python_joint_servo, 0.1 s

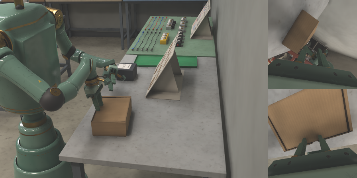R joints 61 13 -84 106 87 -117 125, 374 10 87, 16 2 -99, 6 -100 -1, 40. L joints -7 36 -8 105 132 -61 39, 387 173 117, 38 -91 -15, 38 0 92, 34. Torso joints 369. Base. Camera 886 -1151 805, -25 86 -45, 97 26 -4
right.servo_j([1.064, 0.219, -1.465, 1.846, 1.517, -2.049, 2.176])
right.gripper.move(0.040)
left.servo_j([-0.115, 0.635, -0.141, 1.836, 2.298, -1.063, 0.673])
left.gripper.move(0.034)
torso.move(0.369)
base.move(0.000, 0.000, 0.000)

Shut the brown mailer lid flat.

right.servo_j([1.075, 0.221, -1.465, 1.857, 1.534, -2.058, 2.189])
left.servo_j([-0.132, 0.638, -0.136, 1.854, 2.289, -1.059, 0.665])
